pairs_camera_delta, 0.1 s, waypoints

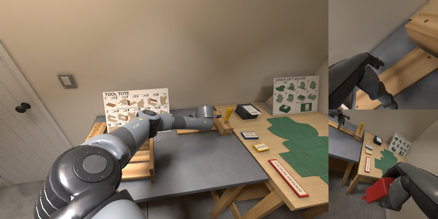R 588 284 172, 0 81 59, 35 -55 76, 35, tips 7 20 122, 26 71 124, 6 71 124, -14 43 56. L 226 109 872, 0 81 59, 13 59 -80, 96, tips 17 12 122, 29 -104 124, 6 -106 125, -18 -106 121. Base. Head 44 36. Camera 645, 0 -81 -59

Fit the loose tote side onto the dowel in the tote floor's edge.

R: position x=+1 y=-1 z=-1 rotation rx=-0.1 ry=-0.1 rz=-0.3 grip=-15 thumb thumb_x=+8 thumb_y=+41 thumb_z=-14 index index_x=-2 index_y=-22 index_z=-7 middle middle_x=+0 middle_y=-22 middle_z=-11 ring ring_x=+0 ring_y=-1 ring_z=+0 | L: position x=+0 y=+18 z=+13 rotation rx=+0.1 ry=+0.2 rz=+0.5 thumb thumb_x=+0 thumb_y=-1 thumb_z=+0 index index_x=+0 index_y=-2 index_z=+0 middle middle_x=+0 middle_y=+0 middle_z=+0 ring ring_x=+0 ring_y=+0 ring_z=+0 | base forward=+0 left=+0 turn_left=-0.1 | head pan=-0.8 tilt=+0.4
